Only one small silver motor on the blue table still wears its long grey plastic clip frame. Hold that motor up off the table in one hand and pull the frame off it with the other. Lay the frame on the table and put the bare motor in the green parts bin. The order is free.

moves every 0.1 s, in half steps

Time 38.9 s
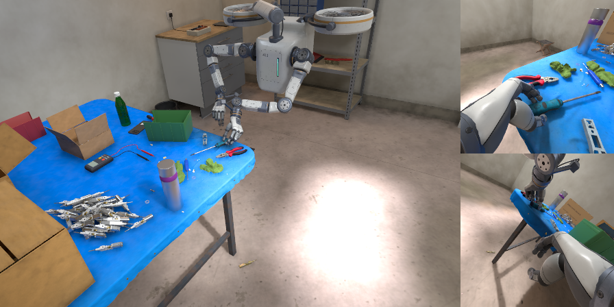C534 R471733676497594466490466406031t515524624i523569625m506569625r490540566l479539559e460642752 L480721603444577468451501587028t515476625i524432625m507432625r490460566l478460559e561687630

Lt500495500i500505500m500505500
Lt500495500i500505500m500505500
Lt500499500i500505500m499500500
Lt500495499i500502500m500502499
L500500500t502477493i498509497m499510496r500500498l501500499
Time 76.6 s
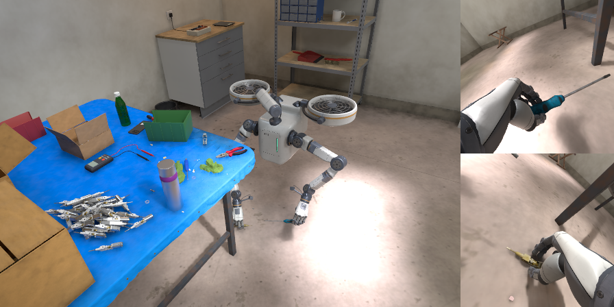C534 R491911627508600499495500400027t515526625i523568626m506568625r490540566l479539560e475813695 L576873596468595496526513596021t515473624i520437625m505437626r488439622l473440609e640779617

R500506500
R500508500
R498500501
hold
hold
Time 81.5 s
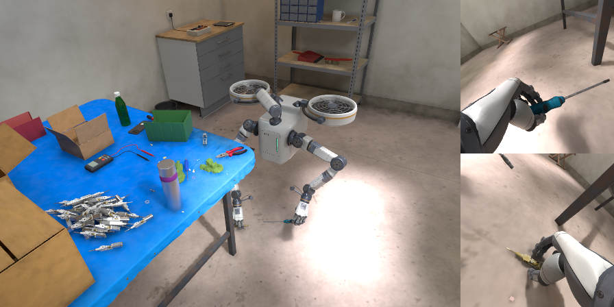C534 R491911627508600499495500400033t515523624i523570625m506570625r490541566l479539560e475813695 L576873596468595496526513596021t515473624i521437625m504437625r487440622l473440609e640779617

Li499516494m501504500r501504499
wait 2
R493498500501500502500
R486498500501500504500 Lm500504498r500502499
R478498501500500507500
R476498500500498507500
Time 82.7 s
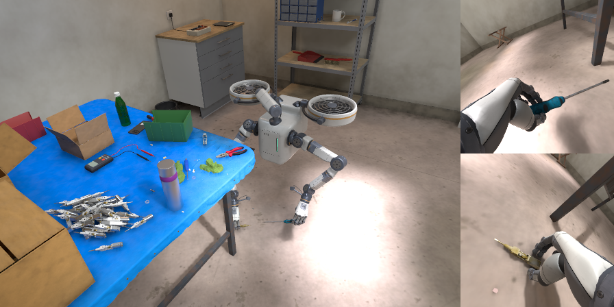C534 R483911628501600501496501400033t515523624i523570625m506570625r490541566l479539560e473812695 L576873596468595496526513596021t515473624i521437625m504437626r487441622l473440609e640779617

R502502499498500501500
Lr501503499
hold
hold
hold
Rt500505500i500495500m500495500
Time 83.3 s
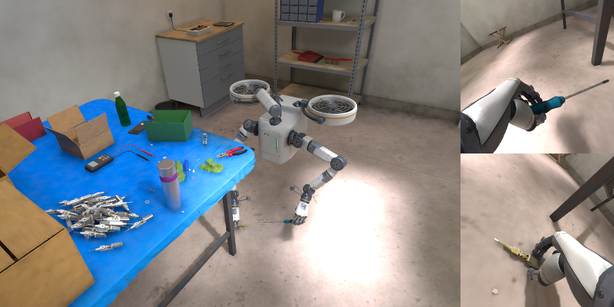C534 R483911628501600500496500400033t515523624i523570625m506570625r490541566l479539560e474812695 L576873596468595496526513596021t515473624i521437625m504437626r488441622l473440609e640779617

hold
Rt500505500i500495500m500495500
Rt500504500i500495500m500495500
Rt500504500i500495500m500495500
Rt500504500i500494500m500495500
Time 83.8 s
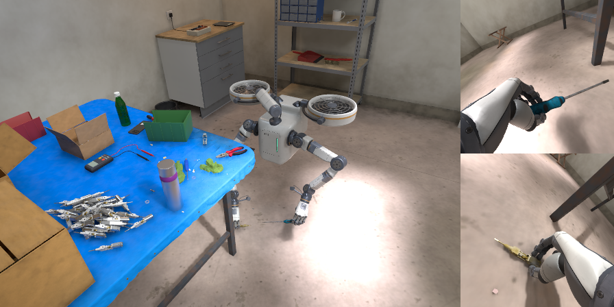C534 R483911628501600500496500400018t515529624i523563626m506563625r490541566l479539560e474812695 L576873596468595496526513596021t515473624i521437625m504437626r488441622l473440609e640779617

Rt500504500i500494500m500498500
Rt500502499i500499499
Rt500507498i500498499m500498499r500500499l500500499
Rt501511497i499496498m500496498r500500497l500500497
Rt501512496i499495498m500495497l501500497
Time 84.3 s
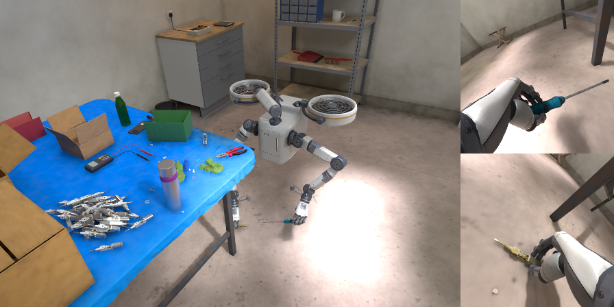C534 R483911628501600500496500400015t515531624i524561626m506561625r490540565l479539559e474812695 L576873596468595496526513596021t515473624i521437625m504437626r488441622l473440609e640779617

Rt501512497i499494498m500494498r500500497
Rr500500497l501501497
R500500500m499494498
Rr500500497
R498496501r500500497l500500498
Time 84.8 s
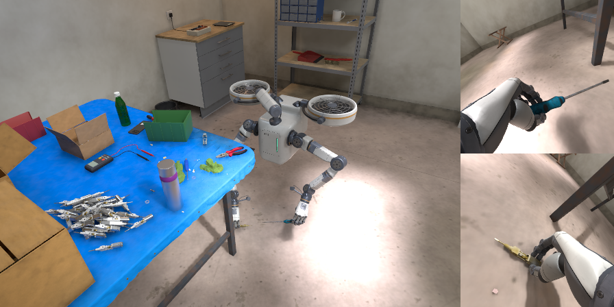C534 R483911628501600500496500400015t515531624i524561625m506561625r490540561l479540555e474812695 L576873596468595496526513596021t515473624i521437625m504437626r488441622l473440609e640779617

R498488504
R499480506r500501497l500500498
R500474510
R498470511
R497472510r500501499l500501499
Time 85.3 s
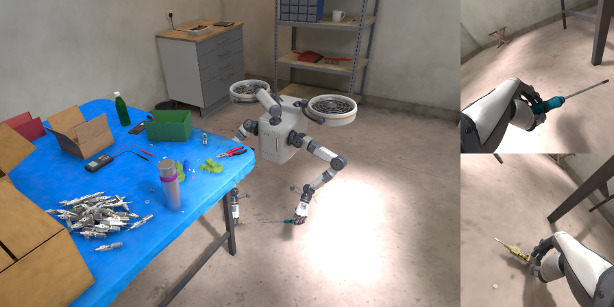C534 R483906630501600500496500400014t515531624i524561625m506561625r490541557l479540552e469809699 L576873596468595496526513596021t515473624i521437625m504437626r488441622l473440609e640779617

R499476508
R499480506
R499486506r499501499l500501499
hold
hold
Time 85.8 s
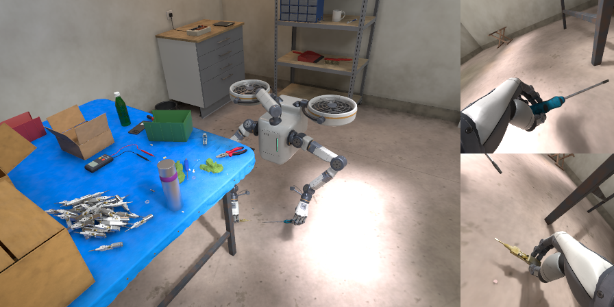C534 R483901631501600500496500400014t515531624i524561625m506561625r490542556l478542551e465806701 L576873596468595496526513596021t515473624i521437625m504437626r488441622l473440609e640779617

hold
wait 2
R494484509500504500500
R487468524499508498500
R483454534500510497500
R478446542500514497500e465460547
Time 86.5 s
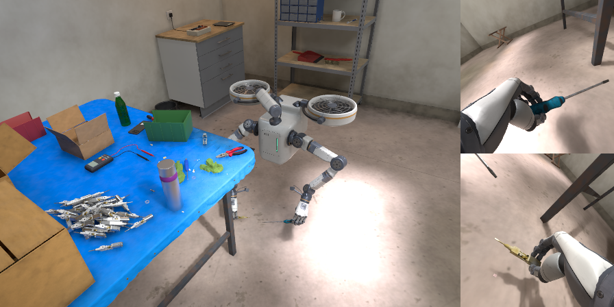C534 R480895636502600500491500400014t515531624i524561625m506561625r490542556l478542551e461802707 L576873596468595496526513596021t515473624i521437625m504437626r488441622l473440609e640779617

R476438546499516498500
R474436550500516497500
R475436547500516497500
R476436549500516497500
R476436549500516497500
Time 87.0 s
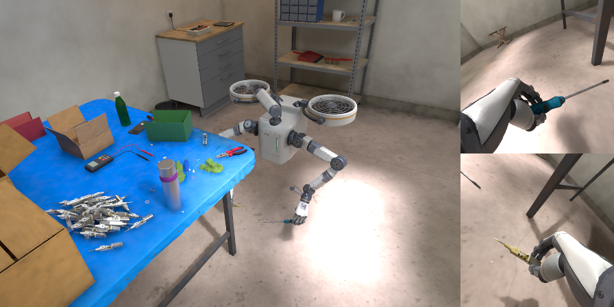C534 R474877649504600499475500403014t515531624i524561625m506561625r490542556l478542551e454790724 L576873596468595496526513596021t515473624i521437625m504437626r488441622l473440609e640779617

R476436549500514497500
R474436550498516497500
R475438547499516498500
R478442545500514497500
R480448541500512497500
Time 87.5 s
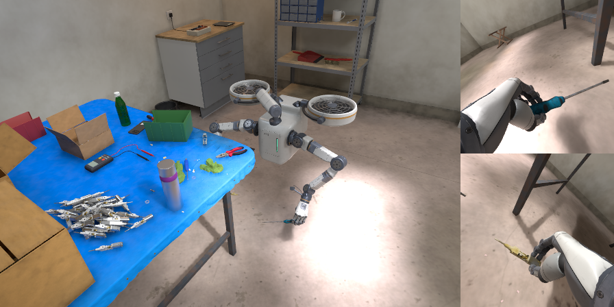C534 R467860662505600498462500408014t515531624i524561625m506561625r490542556l478542551e455776740 L576873596468595496526513596021t515473624i521437625m504437626r488441622l473440609e640779617

R483458532500510497500
R487468524500508497500
R492482513 Lt504476492r500504498
R498496504500502500500
hold
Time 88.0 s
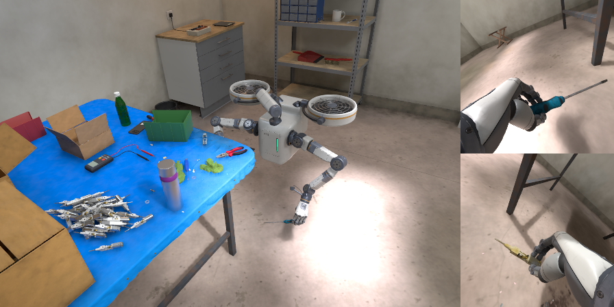C534 R464853667507600497456500410014t515531624i524561625m506561625r490542556l478542551e457769747 L576873596468595496526513596021t516473624i521437625m504437625r487442622l473440609e640779617

hold
R500500500
R500496500 L500496500
R500490500e499488498 L500490500e500490500
R500484500e499480498 L500482500e500482500
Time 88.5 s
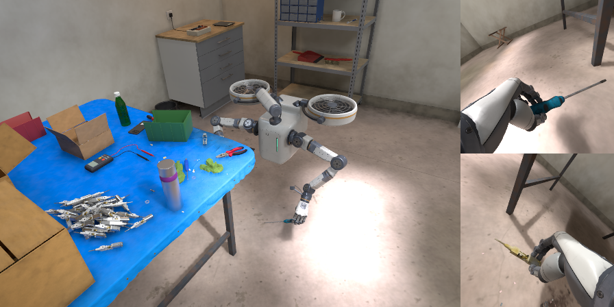C534 R465852667507600497456500410014t515531624i524561625m506561625r490542556l478542551e457768747 L576871596468595496526513596021t516473624i521437625m504437625r487442621l473440609e640778617

R500478500e499476498 L500478500e500478500
R500472500e500472500 L500472500e500472500
R500464500e500466500 L500464500e500464500
R500460500e500460500 L500460500e500460500
R500454500e501458502 L500454500e500456500
